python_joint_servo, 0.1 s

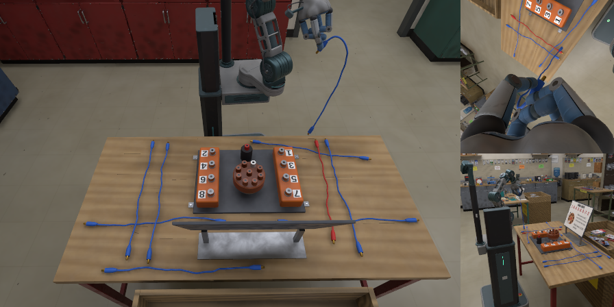R joints 59 -2 -39 92 19 96 -140, 241 -319 503, 31 -41 -86, 46 85 -24, 10, tips 0 -12 158, -15 0 130, 0 17 157, 23 0 97. Torso joints 571. Base. Camera -162 -1173 990, 6 62 -78, 100 -9 0
arm.servo_j([1.037, -0.041, -0.681, 1.606, 0.323, 1.684, -2.448])
arm.gripper.move(0.010)
arm.move_thumb(0.000, -0.012, 0.158)
arm.move_index(-0.015, 0.000, 0.130)
arm.move_middle(0.000, 0.017, 0.157)
arm.move_ring(0.023, 0.000, 0.097)
torso.move(0.571)
base.move(0.000, 0.000, 0.000)

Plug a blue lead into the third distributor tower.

arm.servo_j([1.039, -0.043, -0.681, 1.605, 0.324, 1.685, -2.449])
arm.gripper.move(0.000)
arm.move_thumb(0.000, 0.002, 0.150)
arm.move_index(-0.017, 0.000, 0.127)
arm.move_middle(0.000, -0.002, 0.147)
arm.move_ring(0.023, 0.000, 0.099)
base.move(0.057, -0.001, -0.028)
